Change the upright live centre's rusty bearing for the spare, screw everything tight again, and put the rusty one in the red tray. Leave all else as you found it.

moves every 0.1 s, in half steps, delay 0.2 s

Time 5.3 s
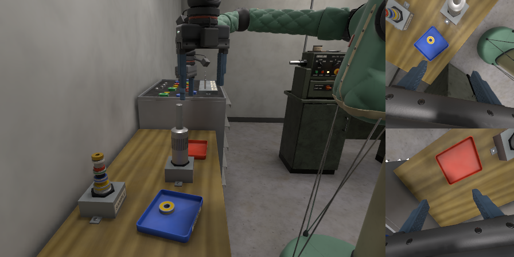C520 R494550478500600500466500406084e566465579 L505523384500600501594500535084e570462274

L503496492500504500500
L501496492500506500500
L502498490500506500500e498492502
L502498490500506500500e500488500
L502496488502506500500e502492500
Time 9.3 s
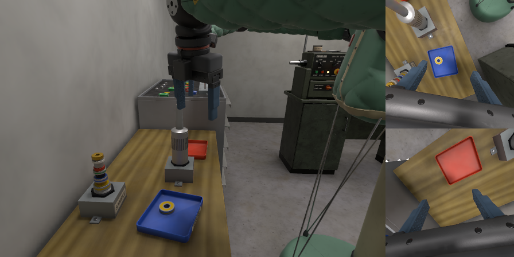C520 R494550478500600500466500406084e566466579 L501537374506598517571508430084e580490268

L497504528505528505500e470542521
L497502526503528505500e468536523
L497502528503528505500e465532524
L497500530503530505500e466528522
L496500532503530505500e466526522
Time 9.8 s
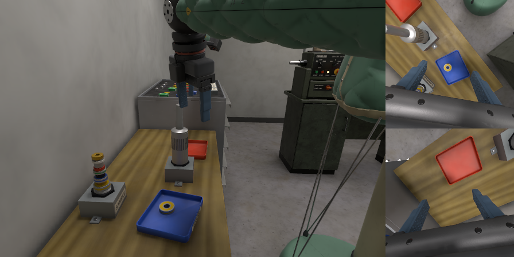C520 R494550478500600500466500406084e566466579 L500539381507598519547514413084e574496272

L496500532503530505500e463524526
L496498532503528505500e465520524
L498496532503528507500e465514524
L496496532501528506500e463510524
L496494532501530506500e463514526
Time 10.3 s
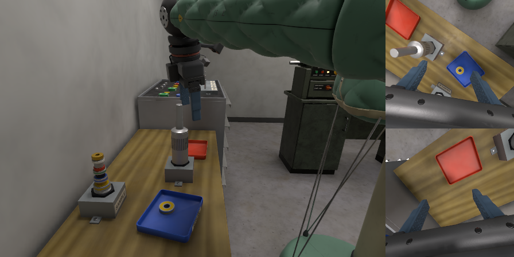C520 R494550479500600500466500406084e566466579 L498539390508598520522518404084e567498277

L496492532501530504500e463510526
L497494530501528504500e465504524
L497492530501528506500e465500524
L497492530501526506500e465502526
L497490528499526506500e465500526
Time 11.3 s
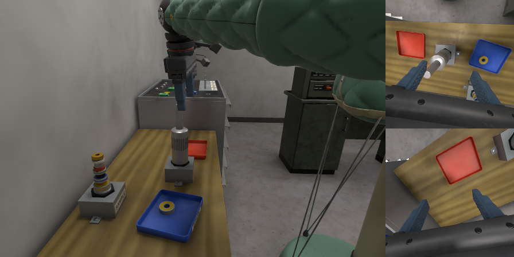C520 R494550478500600500466500406084e566466579 L495537404508598516472517406084e552495287

L498488522497524506500e469494527
L497488520497522504500e472490523
L497488518497522504500e474484520
L497488518497520506500e474484522
L499488516497520506500e476490522
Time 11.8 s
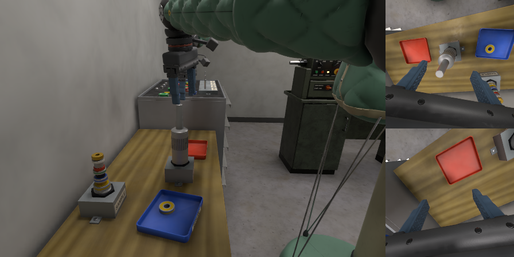C520 R494550478500600500466500406084e566466579 L493535410507599511450513415084e546491291

L500488514497520504500e478488519
L498488514497518504500e478482519
L496488513497516504500e478486521
L498486512495516503500e478486521
L498488510495516503500e481484517
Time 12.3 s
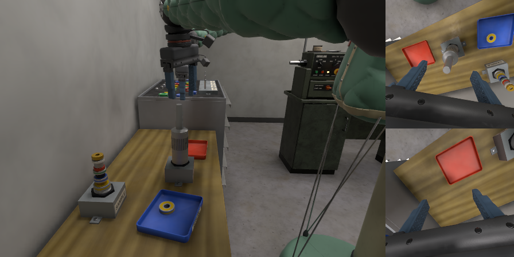C520 R494550478500600500466500406084e566466579 L492532413505600508435509424084e542486295

L498488510497516504500e483484515
L499488508497514504500e485486514
L501488508497512504500e485490516
Re492508488 L501490508497512504500e485492518
L501492506497510504500e485492518
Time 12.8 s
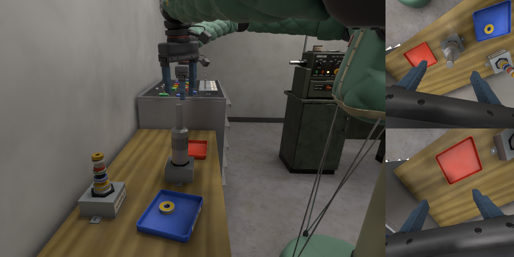C520 R494550479500600500466500406084e566465579 L491530415503600505426505433084e539481297

L499492506496510501500e483490515
L499490506498510502500e485492516
L501492504498508502500e489496514
L502492502498506502500e490492512
L501492504498506502500e487492514
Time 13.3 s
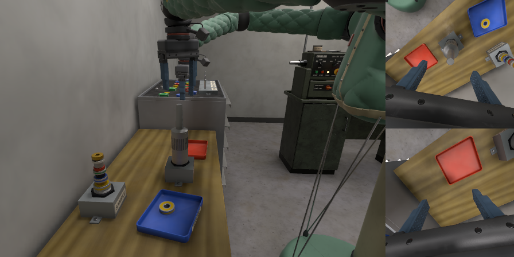C520 R494550479500600500466500406084e566465579 L490529417501600502420502440084e538478299

L501492504e490498510
L502494502500504502500e492498509
hold
L502494502498502500500
hold
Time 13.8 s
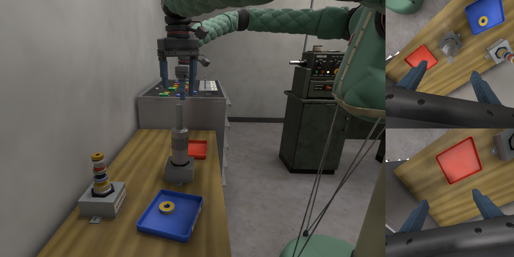C520 R494550478500600500466500406084e566465579 L489528417500600501417500444084e537476300

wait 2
L504496501
hold
L504496499
L504496499
hold
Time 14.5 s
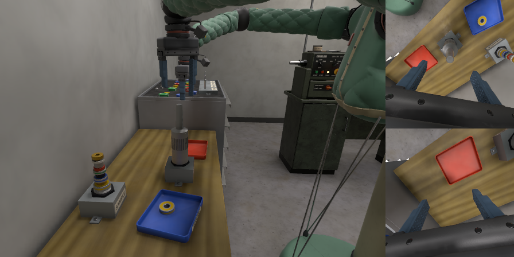C520 R494550478500600500466500406084e566465579 L489528417500600500417500444084e537476300

hold
L502518502500502500482
L502544502500504500460
L502572502500506500460
L500590502500506502467e490530512
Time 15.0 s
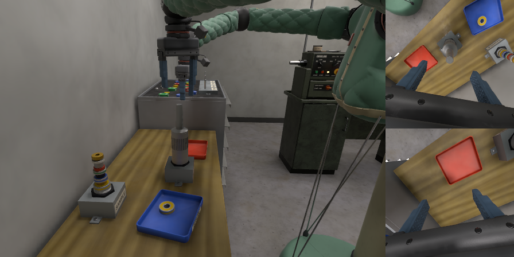C520 R494550479500600500466500406084e566465579 L489532417501600500416500445069e537477300

L502592502500506502500e490528512
L504580503502506500500
L504558503502506500500
L502538500500504502500
L504520501500504502500
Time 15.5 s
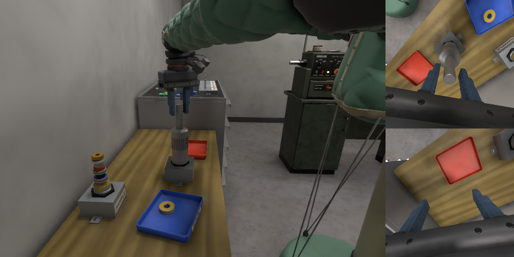C520 R494550478500600500466500406084e566465579 L489555417500600500413501450036e536484300

L504506503500506500500
hold
hold
L502496500
L502496500500500500464
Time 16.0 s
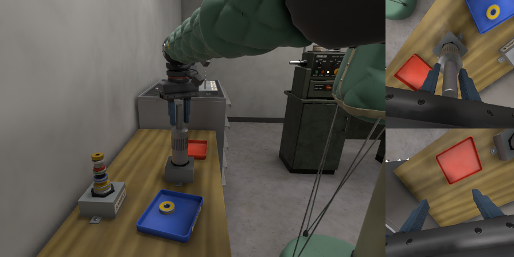C520 R494550479500600500466500406084e566465579 L489558417500600500412500453036e536485301

hold
hold
L502498500
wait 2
L502498500500454500500
L502498500500406500500e492506511
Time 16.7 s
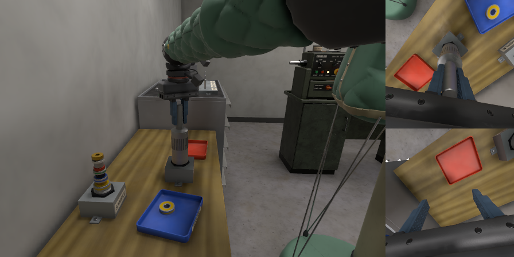C520 R494550479500600500466500406084e566465579 L489558417500600500413500450022e536485301

L502498502500386500500
L502498502500386500500
L502498500500386500500e492504511
L502498500498384500500
L502498502498386500500
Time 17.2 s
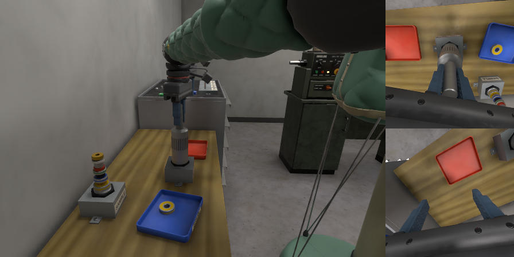C520 R494550478500600500466500406084e566465579 L489558417500600500487500401022e536486301

L502498502500386500500
L502498500500384500500e492506511
L504498501498384500500
L502498502498386500500
L502498502500384500500
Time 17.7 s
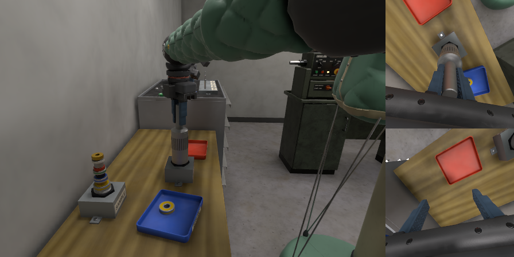C520 R494550478500600500466500406084e566465579 L489557417500600500579500438022e536487301

L504498503500386500500e492506511
L504498501500386500500
L502498502500384498500
L502498502500384498500e492510511
L502498502500388500500
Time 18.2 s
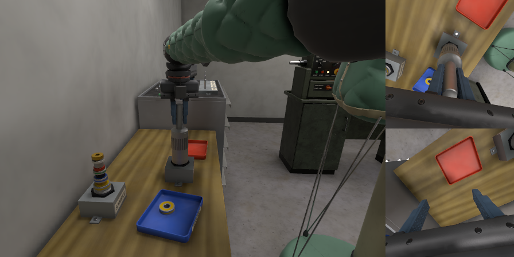C520 R494550478500600500466500406084e566465579 L489557417500600500588500547022e537489301

L504498503500386500500
L502498502500386500500e495510505
L502498502500386500500
L502498502500388500500e492506509
L502498500502388500500
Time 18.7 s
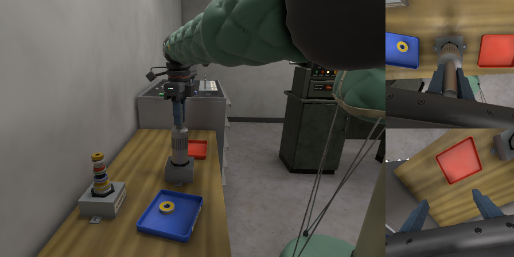C520 R494550478500600500466500406084e566465579 L489557417500600499514501599022e536490301

L502498500502386500500
L502498502500394500510e495508505
L502498502500432500500
L502498502500474500500
L502498500500494500500
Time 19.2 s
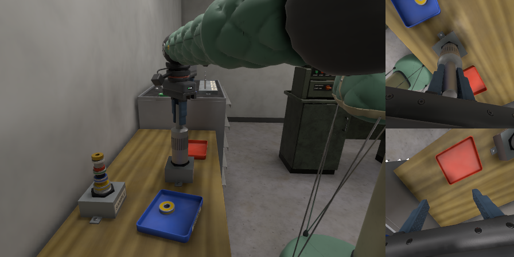C520 R494550479500600500466500406084e566465579 L489557417500600500431501572024e537490301

hold
hold
hold
L504496503
hold
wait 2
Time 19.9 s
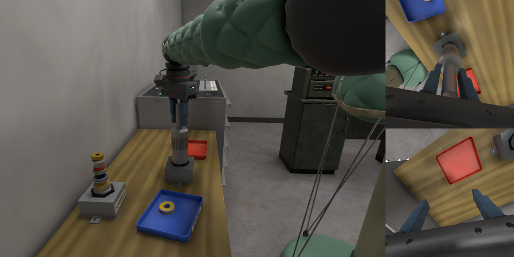C520 R494550478500600500466500406084e566465579 L489558417501600500429501570032e537491301

hold
L504496501500546502500
L504496501502592502500
L502496500500612500500e493496507
L502496500500614500500
L502496502500614500500
L504498503500612500500e493498507
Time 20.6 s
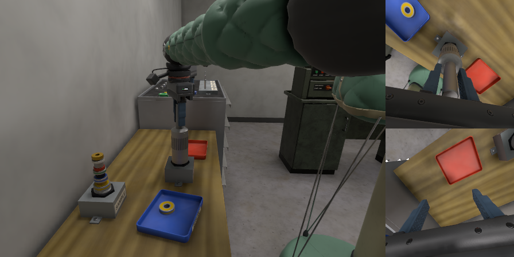C520 R494550478500600500466500406084e566465579 L489557417500600500485500599032e537490300

L504496503500616500500
L502496500500616500500
L502498500500616500500e493498507
L502496500500614500500
L504496503500612502500
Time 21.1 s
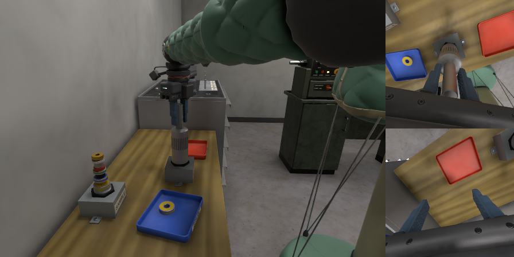C520 R494550478500600500466500406084e566465579 L489558417500600500584500554032e537488301

L504496503500612502500
L504496501500614500500e492500509
L502496500500614500500
L502498500500614500500e493496507
L504496503500614500500
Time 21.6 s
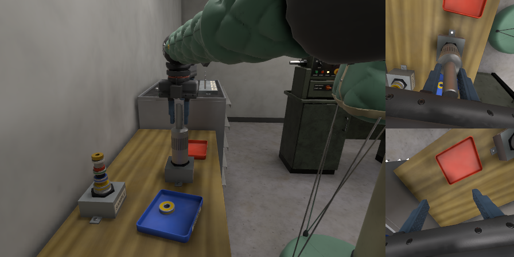C520 R494550478500600500466500406084e566465579 L489557417500600500594500465032e536488301

L504496503500612500500
L504498501500614500500e493496507
L502498500500616500500
L502494500500614502500
L502496500500614500500
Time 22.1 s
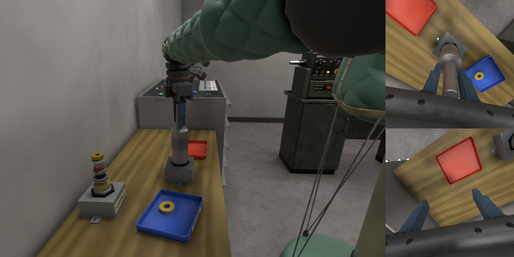C520 R494550478500600500466500406084e566465579 L489558417500600500507500400032e536486301

L504496501500608500500e492500509
L504496503502576500500
L502496502502538500468
L502498500500512500500
L502496500500504500500
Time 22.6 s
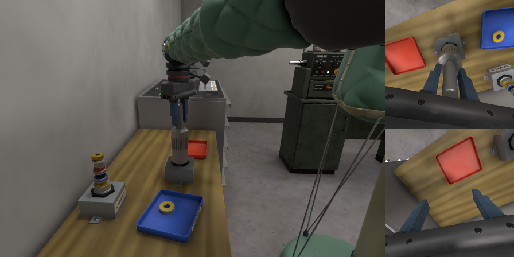C520 R494550478500600500466500406084e566465579 L489557417500600500435500424032e536486301

hold
hold
hold
hold
R504498503500546500500 L504496501500454500500
R504498503500592500500 L504496501500406500500e492504511
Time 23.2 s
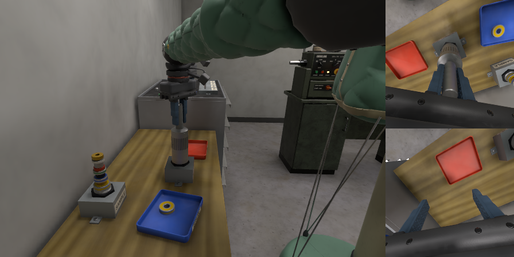C520 R494550479500600500466500406084e566465579 L489557417500600500434500425022e536486301

R502496500500612500500 L502496500500388500500
R502496500500614500500 L504496501500388500500
R504496501500616500500e494500489 L504496501500384500500e494506509
R504496501500612502500 L504496503500386500500
R504496501500614502500 L504496503500386500500
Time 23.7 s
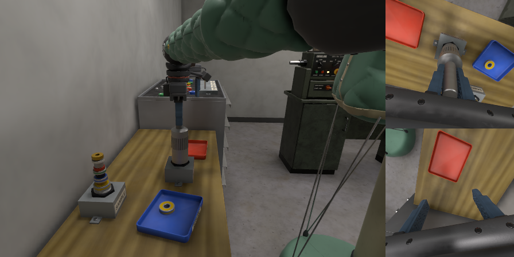C520 R494550479500600500404500473084e566463578 L489557417500600500523500403022e536486300

R504498503500612500500e492496486 L504496503500388500500
R502496502500614500500 L504496503500388500500e492504509
R502496502500616500500 L502496502500386500500
R504496501500614500500 L502496502500384498500
R504498503500612500500 L502496502500386500500
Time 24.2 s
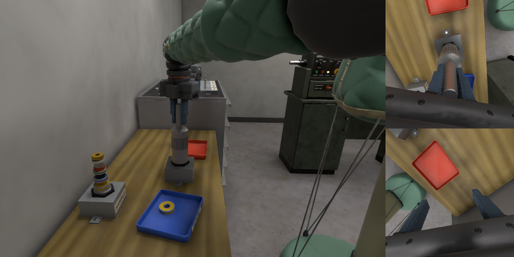C520 R494550479500600500436500576084e566459577 L489557417500600500598500480022e536487301

R502498500500614500500e491494484 L504496503500386500500e492506509
R502498500500614500500 L502496502500386500500
R502496500500614502500 L502496502500386500500
R504498501502612500500 L502496502500388500500e495510505
R504496503500614500500 L502496502500386500500
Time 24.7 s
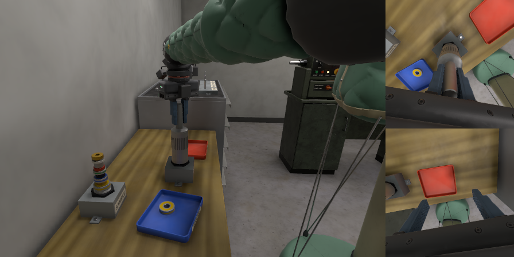C520 R494550478500600500524500597084e566456576 L489557417500600500573500568022e536489301

R502496500500616500500e491488482 L502496502500384500500e493504505
R504496501500612500500 L502496502500388500500
R504496501500612500500 L502496502502386500500
R502496502500606500500 L502496500500388500500e495506505
R502496502500598500500 L502496502500392500500
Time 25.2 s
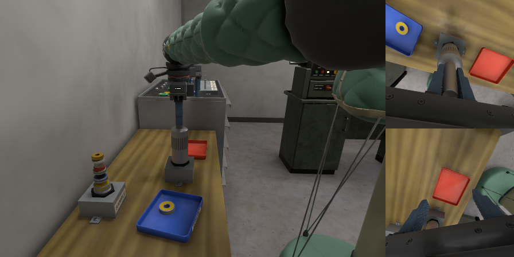C520 R494550478500600500596500530084e565451574 L489557417500600500479500598022e537490301

R504498503500562500500e491496482 L502496502500426500500
R504498501 L502496500500464500510
L502496500500486500500
L502496500500494500500
R502496500500500500500
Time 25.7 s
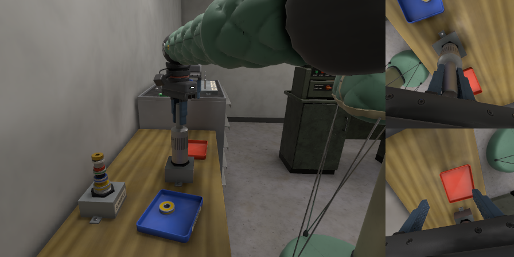C520 R494550479500600500599500483084e565447573 L489557417500600500429500571031e537491301

hold
hold
hold
R504498503
hold
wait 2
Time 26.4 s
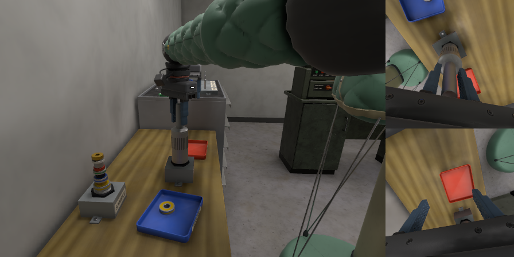C520 R494550479500600500599500483084e565447573 L489557417500600500429500570032e537491300

hold
R504496501
R504494499
hold
R504496499
hold
R502498500
L504496503500508502500
L504496503500546502500
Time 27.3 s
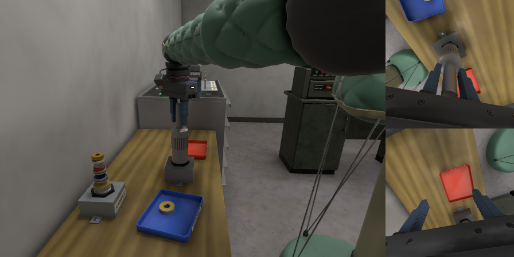C520 R494550478500600500599500483084e565447572 L489557417500600500429500570032e537491300

L502498500500588500500e492498509
L502498500500608500500
L502496500500612500500
L504496501500616500500e492500509
L504496503500616500500
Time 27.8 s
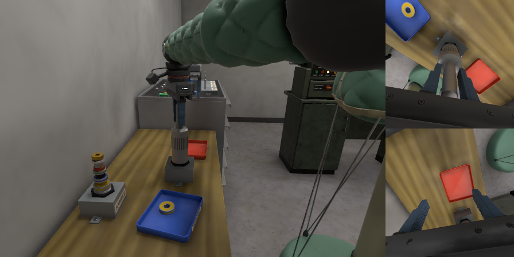C520 R494550478500600500599500483084e565447572 L489557417500600500484500599032e537490300

L504496503500614500500
L502496502500612500500e493500507
L502496500500612500500
L502496500500616500500e493498507
L504498501500616500500
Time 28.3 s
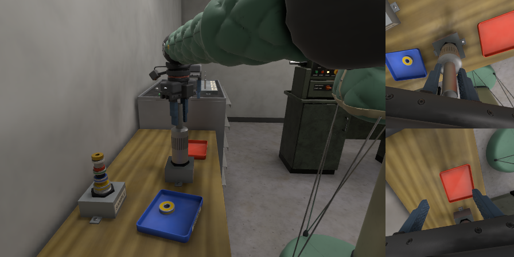C520 R494550478500600500599500483084e565447572 L489557417500600500577500564032e536489301

L504496503500612500500e493500507
L504496503500612500500
L502496500500612502500e492496509
L502498500502616500500
L502496502502614500500
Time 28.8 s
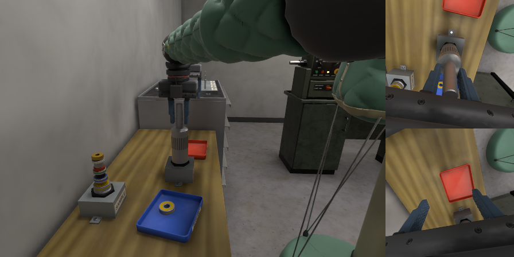C520 R494550478500600500599500483084e565447572 L489557417500600500589500455032e536487301

L504496501500612500500e493496507
L504496501500614502500
L502496502500612502500
L502496502500616500500
L504496501500612500500e492498509
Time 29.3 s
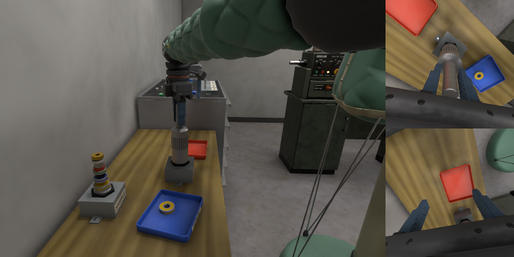C520 R494550478500600500599500483084e565447572 L489557417500600500506500400032e536486301

L504498501500606500500
L502496500500572500500
L502496500500536500468
L502496500500514500500
hold
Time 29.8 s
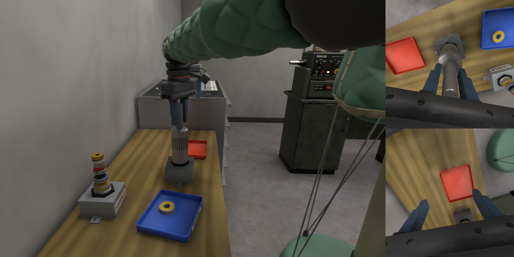C520 R494550478500600500599500483084e565447572 L489557417500600500436500423032e536486301

hold
hold
hold
L502496500500454500500
L504496501500408500500e495504505
L504496503500386500500
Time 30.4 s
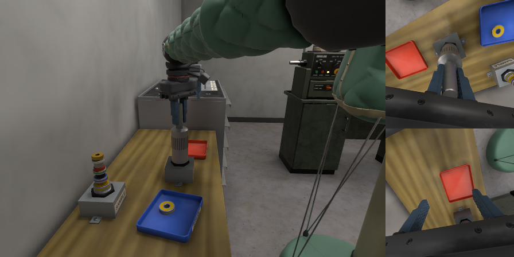C520 R494550478500600500599500483084e565447572 L489557417500600500443500418023e536486301

L502496502500386500500
L504496501500386500500e492506511
L504496501500388500500
L504496503500386500500
L502496502500386500500e492508511
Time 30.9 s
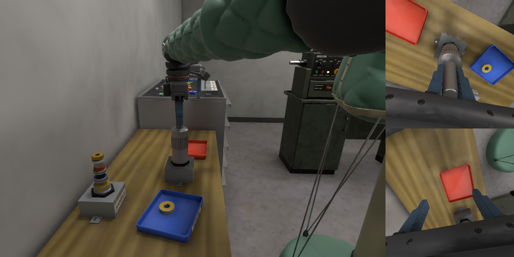C520 R494550478500600500599500483084e565447572 L489557417500600500533500406023e536486301

L502496502500388500500
L504496503500386500500
L504496503500388500500e492506511
L502496502500386500500
L502496502500386500500
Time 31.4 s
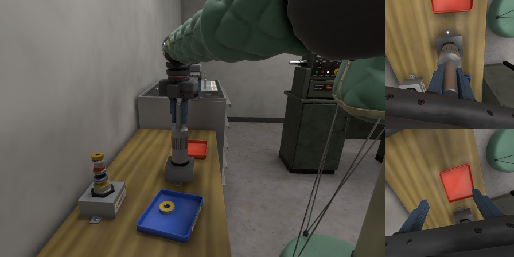C520 R494550478500600500599500483084e565447572 L489557417500600500598500481023e537488300

L502496502500388500500e492508511
L502496502500386500500
L502496502500386500500
L502496502500388500500e492508511
L502496502500386500500
